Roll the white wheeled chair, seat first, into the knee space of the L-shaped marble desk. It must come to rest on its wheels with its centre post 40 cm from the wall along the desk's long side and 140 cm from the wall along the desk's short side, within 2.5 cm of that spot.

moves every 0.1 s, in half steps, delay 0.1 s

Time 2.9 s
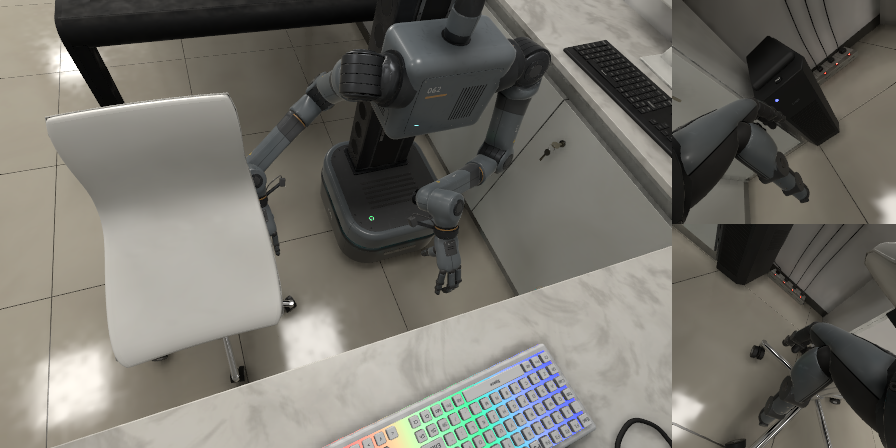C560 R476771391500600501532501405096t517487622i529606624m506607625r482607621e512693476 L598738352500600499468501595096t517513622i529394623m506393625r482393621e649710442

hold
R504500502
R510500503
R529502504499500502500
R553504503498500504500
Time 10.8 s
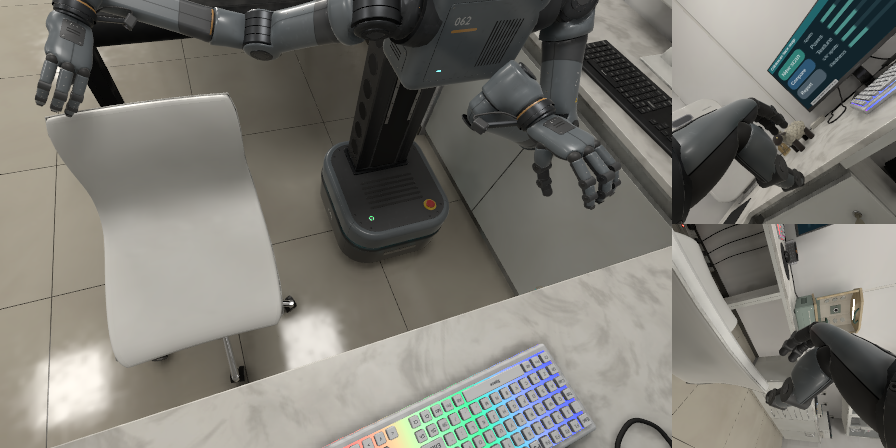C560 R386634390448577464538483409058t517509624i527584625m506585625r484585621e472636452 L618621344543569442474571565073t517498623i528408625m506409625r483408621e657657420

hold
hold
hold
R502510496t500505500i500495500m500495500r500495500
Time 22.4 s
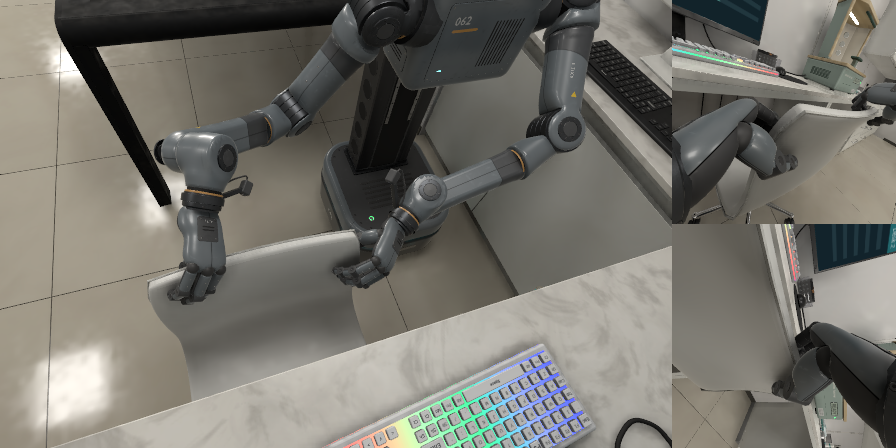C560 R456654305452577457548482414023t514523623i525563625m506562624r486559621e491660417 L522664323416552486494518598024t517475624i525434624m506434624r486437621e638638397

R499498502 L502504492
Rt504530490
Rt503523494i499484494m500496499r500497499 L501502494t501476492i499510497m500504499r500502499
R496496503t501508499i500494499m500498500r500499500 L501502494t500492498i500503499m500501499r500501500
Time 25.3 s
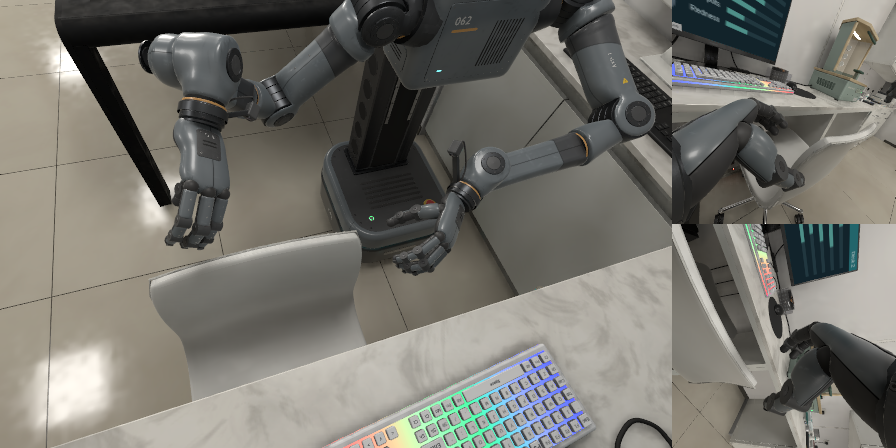C560 R460622320451577458547483414073t517502623i528591625m506591624r483592621e482652416 L547648330416552485494518598073t517498623i528409624m506409625r483409621e667626398

done
